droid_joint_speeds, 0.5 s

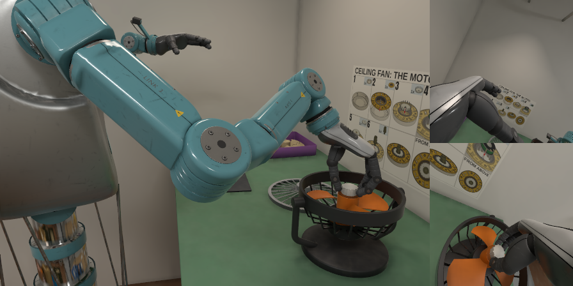R joints 32 43 -21 96 14 -96 69, 509 -444 150, 0 0 -100, 55 -84 0, 25, tips 16 27 124, 24 67 125, 6 67 125. L joints 29 30 -8 130 62 -57 66, 461 97 431, 10 -96 -26, -98 -5 -19, 96, tips 15 12 123, 21 -106 124, 4 -106 125. Torso joints 388. Base. Camera -36 -783 431, 52 80 -30, 83 -55 -2

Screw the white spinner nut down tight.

[-0.26, 0.45, 0.08, 0.05, 0.84, 0.95, -1.16, 0.65, 0.000, -0.013, 0.002, 0.000, 0.010, 0.000, 0.000, 0.011, 0.002, -0.01, 0.00, 0.00, -0.01, 0.00, 0.01, -0.01, 0.00, 0.000, 0.000, 0.000, 0.000, 0.000, 0.000, 0.000, 0.000, 0.000, 0.002, 0.000, 0.000, 0.000]
